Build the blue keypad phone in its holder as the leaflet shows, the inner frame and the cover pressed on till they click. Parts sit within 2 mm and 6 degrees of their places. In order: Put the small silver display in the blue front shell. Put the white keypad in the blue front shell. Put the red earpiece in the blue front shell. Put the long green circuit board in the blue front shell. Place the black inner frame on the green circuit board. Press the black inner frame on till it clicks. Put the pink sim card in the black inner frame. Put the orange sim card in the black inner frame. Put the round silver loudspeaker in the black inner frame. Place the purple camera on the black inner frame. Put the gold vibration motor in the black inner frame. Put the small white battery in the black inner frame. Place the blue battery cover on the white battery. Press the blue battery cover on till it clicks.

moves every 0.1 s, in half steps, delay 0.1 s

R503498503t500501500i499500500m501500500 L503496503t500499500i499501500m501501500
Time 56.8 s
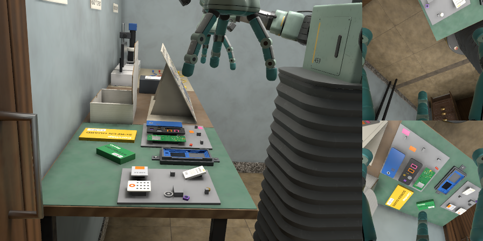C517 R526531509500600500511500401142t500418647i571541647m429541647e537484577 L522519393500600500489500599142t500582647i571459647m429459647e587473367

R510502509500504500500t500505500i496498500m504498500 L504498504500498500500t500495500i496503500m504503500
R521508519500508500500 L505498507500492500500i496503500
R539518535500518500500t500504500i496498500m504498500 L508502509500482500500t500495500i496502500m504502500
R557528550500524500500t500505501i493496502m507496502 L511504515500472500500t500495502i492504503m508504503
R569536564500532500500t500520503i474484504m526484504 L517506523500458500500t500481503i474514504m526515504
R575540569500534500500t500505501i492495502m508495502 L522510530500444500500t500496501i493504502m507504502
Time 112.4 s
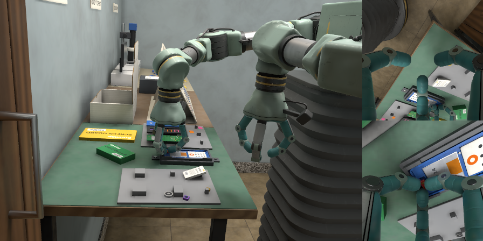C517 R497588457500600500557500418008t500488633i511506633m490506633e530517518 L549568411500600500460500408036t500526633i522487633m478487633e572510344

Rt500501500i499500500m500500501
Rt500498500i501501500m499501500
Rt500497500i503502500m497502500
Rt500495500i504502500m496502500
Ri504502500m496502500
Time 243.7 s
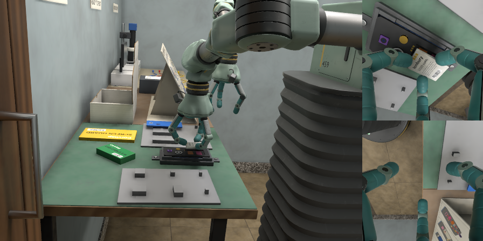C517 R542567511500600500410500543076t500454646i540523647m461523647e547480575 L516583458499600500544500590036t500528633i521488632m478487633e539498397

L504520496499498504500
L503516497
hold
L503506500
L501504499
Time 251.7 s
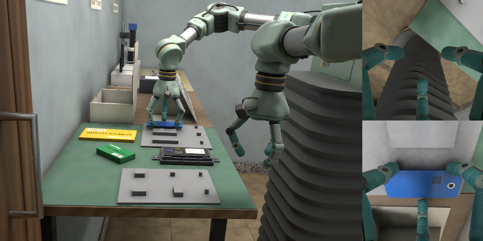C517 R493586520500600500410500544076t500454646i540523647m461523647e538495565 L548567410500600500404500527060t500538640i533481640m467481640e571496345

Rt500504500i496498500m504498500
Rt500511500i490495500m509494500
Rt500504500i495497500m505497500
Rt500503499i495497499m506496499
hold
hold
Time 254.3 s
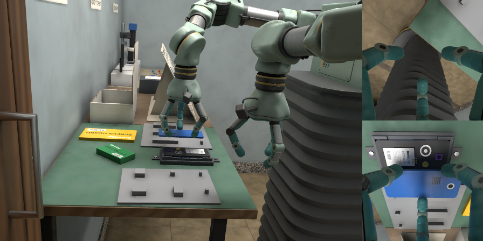C517 R507573461500600501410500543063t500460646i534518646m466520646e529489523 L548568410500600500404500527060t500538640i533481640m467481640e571496345

R504498498
hold
hold
hold
hold
hold
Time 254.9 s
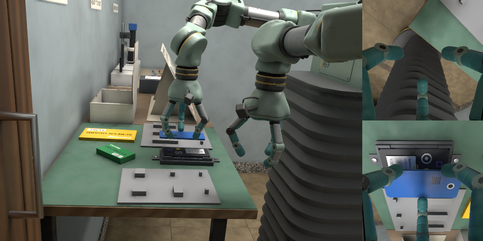C517 R508574460500600500410500543063t500460646i534518646m466520646e529489522 L549567410500600500404500527060t500538640i533481640m467481640e571496345

hold
R502498504
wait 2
R506504500
R509510492500498500500
R515518486501498499500
R519522479503498500500
R519524479
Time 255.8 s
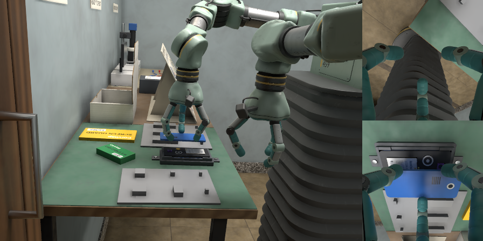C517 R509576458500600500410500543063t500460646i534518646m466520646e529491520 L549567410500600500404500527060t500538640i533481640m467481640e571496345

R517524481503500500500
R513524488
R510520495
R506516500
R504510501
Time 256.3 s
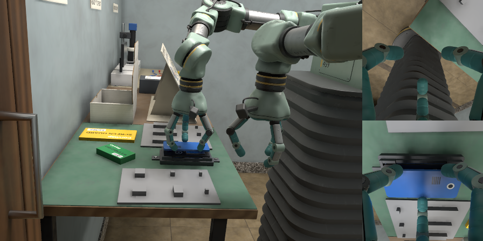C517 R511581455501600502409500543063t500460646i534518646m466520646e529494516 L549567410500600500404500527060t500538640i533481640m467481640e571496345

R503506503
R503504503
hold
R501502501
R501502501
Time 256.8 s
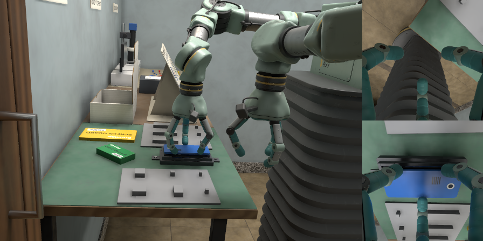C517 R511582455501600502410500543063t500460646i534518646m466520646e529495516 L549567410500600500404500527060t500538640i533481640m467481640e571496345

hold
hold
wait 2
Rt500499500i499501500m501500500
Rt500497500i502503500m498501500
Rt500495501i504504501m496503501
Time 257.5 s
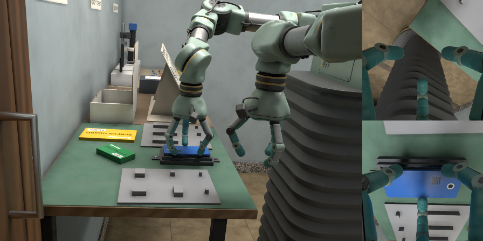C517 R511583455501600502410500543064t500459646i534519646m465520646e529495516 L549567410500600500404500527060t500538640i533481640m467481640e571496345

Ri505504501m495503501
hold
R503496503i502501500m498501500
R503492503
R503484503t500504500i496498500m504498500
R503476503t500512500i489494500m511494500
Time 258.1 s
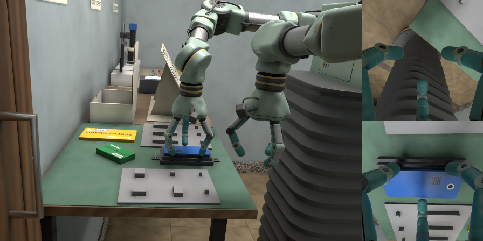C517 R511583455501600502409500543074t500455647i539523647m461522647e529495516 L549567410500600500404500527060t500538640i533481640m467481640e571496345

R502470504t500512500
R502472504t500512500i489494500m511494500
R502474507t500512500i489493500m511493500
R503484508t500502499i498498499m503498499
R502490510499500501500t500505499i493496498m507496498
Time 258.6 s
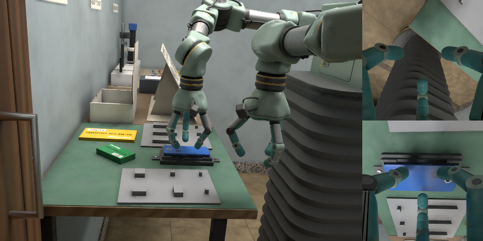C517 R511578455501600502410500543041t500472647i524514647m475514647e529491517 L549567410500600500404500527060t500538640i533481640m467481640e571496345

R502494510t500505500i495497500m505497500
R502496510497500500500t500505500i495497499m505497499
R502496510497500500500t500501501i499500501m501500501
R502498510t500501499i498499499m502499499
R503498508t500504498i495497498m505497498
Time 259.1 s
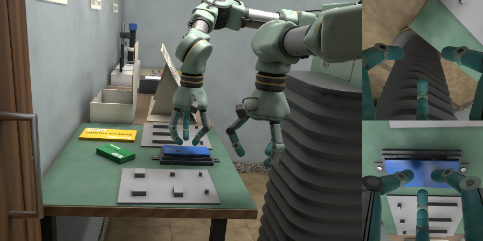C517 R511577457500600501409500543030t500476647i520511646m480511646e529491520 L549567410500600500404500527060t500538640i533481640m467481640e571496345

R503498508499500501500t500502500i499499500m501499500
R503498508t500503500i496498499m504498499
Rt500502500
Rt500499501i502501501m498501501
hold
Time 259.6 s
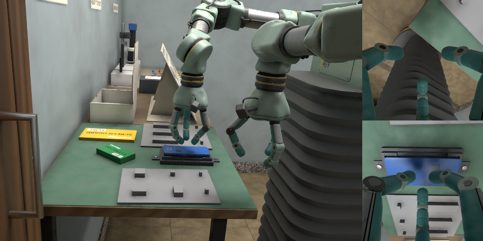C517 R511577458500600500410500543021t500480646i516509645m484509645e529491521 L549567410500600500404500527060t500538640i533481640m467481640e571496345

hold
R503504503
R503512503
R503520503
R501522501
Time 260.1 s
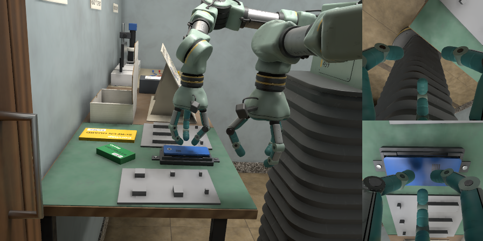C517 R511579458500600500409500543028t500478647i519511646m481511646e529492521 L549567410500600500404500527060t500538640i533481640m467481640e571496345

R501520501
R501516501
R503514503
R503512503
R503512503
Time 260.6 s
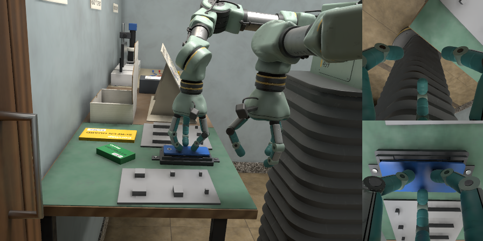C517 R511582458500600500409500542028t500478647i519511646m481511646e529495520 L549567410500600500404500527060t500538640i533481640m467481640e571496345

R502516504499500499500
R502520504
R502522504
R502526504
R503530503m500500501
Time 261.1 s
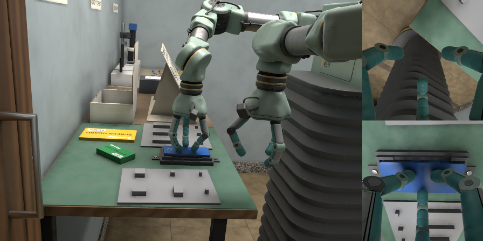C517 R511583458500600499410500543028t500478646i519511646m481511646e529495520 L549567410500600500404500527060t500538640i533481640m467481640e571496345

Ri501500501
Ri500499500
R502520504t500505498i493496497m507496497
R502510504t500510496i487492494m513492494
R502498504t500514494i483490491m517490491
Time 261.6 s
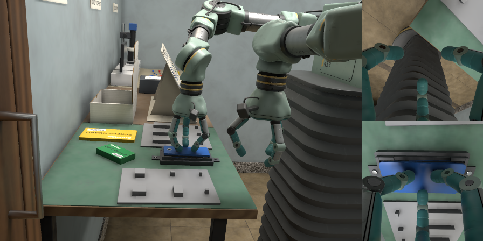C517 R512583458501600499409501542024t500480645i516510645m483510645e529496520 L549567410500600500404500527060t500538640i533481640m467481640e571497345

R498482506t500513495i486492492m514491492
R500468506t500491505i511506506m490506506
R504458504t500487506i513508507
R507464504
R504474501t500496501
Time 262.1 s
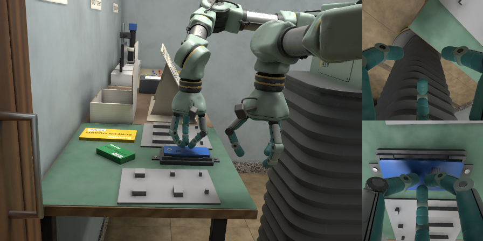C517 R511580458500600500409500542021t500480646i515509645m485509646e529492521 L548567410500600500404500527060t500538640i533481640m467481640e571496345

R503486500
hold
hold
hold
hold
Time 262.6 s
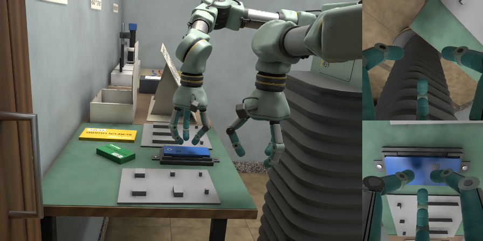C517 R511577458500600500409500542028t500478647i519510646m481511647e529491521 L548567410500600500404500527060t500538640i533481640m467481640e571496345

R512488505500498500500t500496500i504502500m496502500
R522476506500496500500t500488500i511507500m489506500
R537456509500492500500t500485500i514508500m486508500
R553440512500488500500
R563428516500486500500
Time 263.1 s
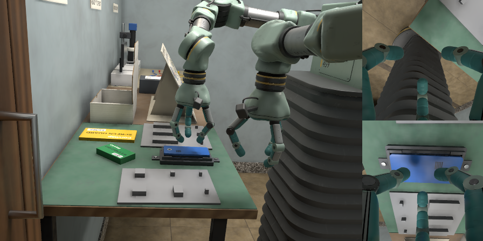C517 R516572459500600500408500539055t500464647i530517646m470517647e530487523 L549567410500600500404500527060t500538640i533481640m467481640e571496345

R568424517500484500500
R569424516500484500500
R567426514500484500500
R556438512500488500500
R542452510500492500500
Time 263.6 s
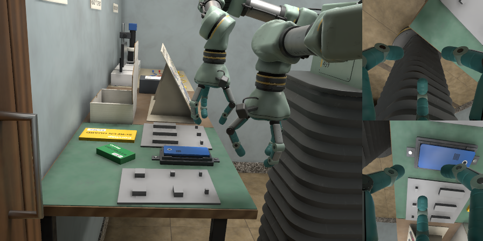C517 R528558462500600499404500529060t500462647i533519646m467519647e532475528 L549567410500600500404500527060t500538640i533481640m467481640e571496345

R526470507
hold
R506494502500498500500
hold
hold
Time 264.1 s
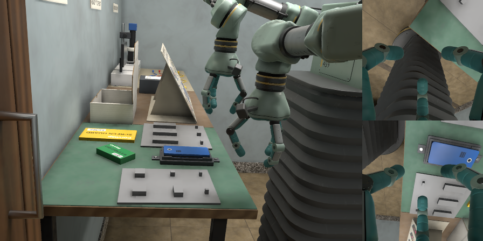C517 R531555462500600499404500527060t500462647i533519646m467519647e533473529 L549567410500600500404500527060t500538640i533481640m467481640e571496345

hold
hold
hold
hold
hold
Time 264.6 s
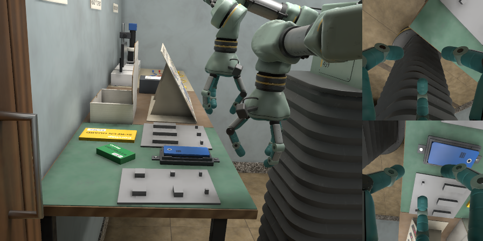C517 R531555462500600500404500527060t500462647i533519646m467519647e533473529 L549567410500600500404500527060t500538640i533481640m467481640e571496345

hold
hold
hold
hold
hold
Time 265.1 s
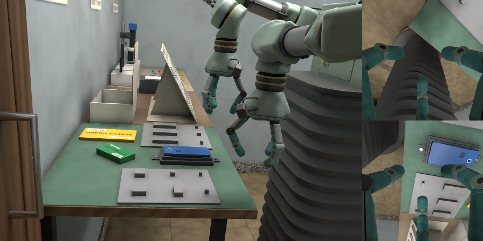C517 R531555462500600500404500527060t500462647i533519646m467519647e533473529 L549567410500600500404500527060t500538640i533481640m467481640e571496345

done
